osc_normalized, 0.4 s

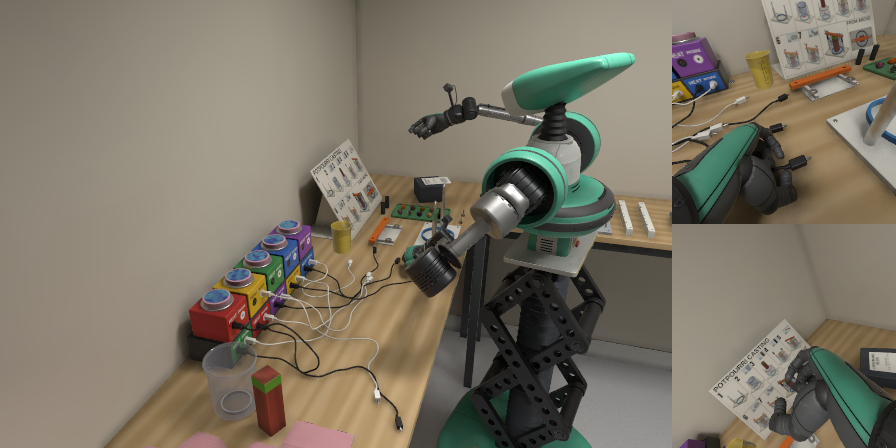R 552 -243 361, 51 72 -47, 76 -63 -16, 16, tips 17 25 107, 17 69 108, 7 44 74, -10 40 66, -21 39 60. L 368 39 2, 8 -45 -89, -98 -19 0, 8, tips 17 -30 106, 18 -64 108, 6 -44 74, -10 -40 66, -21 -39 59. Base. Camera -290 1421 895, 53 -73 -43, -82 -57 -4

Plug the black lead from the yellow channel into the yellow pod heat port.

[0.000, 0.000, 0.000, 0.000, 0.000, 0.000, 0.67, 0.000, 0.000, 0.000, 0.000, 0.000, 0.000, 0.000, 0.000, 0.000, 0.000, 0.000, 0.000, 0.000, 0.000, 0.000, -0.001, -0.001, -0.043, 0.000, 0.000, 0.000, 0.96, 0.006, -0.034, -0.015, 0.012, 0.039, -0.017, 0.002, -0.002, -0.017, 0.001, -0.002, -0.014, -0.004, -0.002, -0.008, 0.000, 0.000, 0.000]
